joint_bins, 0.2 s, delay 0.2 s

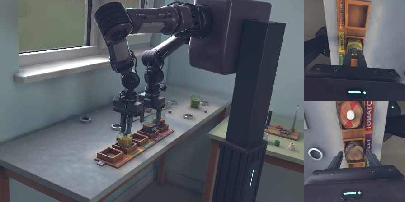R joints 76 -17 -113 82 -70 -12 83, 283 144 892, 0 0 -100, -95 -30 0, 68. L joints 67 92 -111 133 -54 -28 49, 225 326 911, 0 0 -100, 95 30 0, 15. Torso joints 854. Base. Camera -722 1136 1421, 68 -67 -29, -68 -73 9

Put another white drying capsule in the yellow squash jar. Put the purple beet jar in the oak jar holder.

146 139 130 139 130 141 132 157 128 127 128 127 129 128 128 26 129 128 128 128
